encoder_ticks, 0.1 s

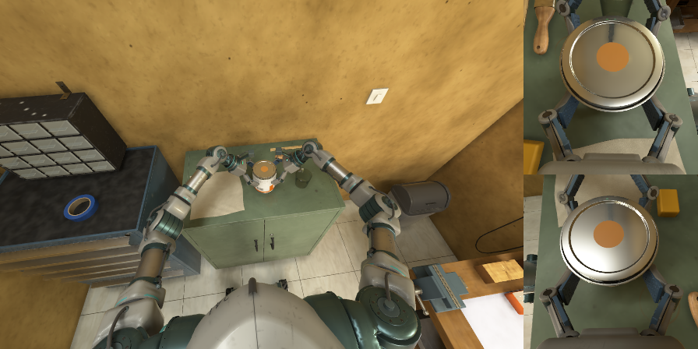R joints 63 38 -62 74 -75 68 -61, 591 -132 253, 6 70 -71, 100 -8 0, 90. L joints 63 10 -55 58 -91 74 -60, 596 -61 247, -5 -69 -72, -100 8 0, 90. Torso joints 427. Base. Head -8 54. Camera 71 -13 991, 58 -8 -81, -14 -99 0
2768,2476,1339,2893,1192,2827,1350,90,2768,2156,1421,2709,1007,2888,1363,90,427,0,0,2048,1959,2662

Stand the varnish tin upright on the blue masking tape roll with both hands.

2800,2477,1346,2909,1203,2856,1372,80,2789,2166,1424,2756,1009,2895,1417,80,428,0,0,2048,1960,2662
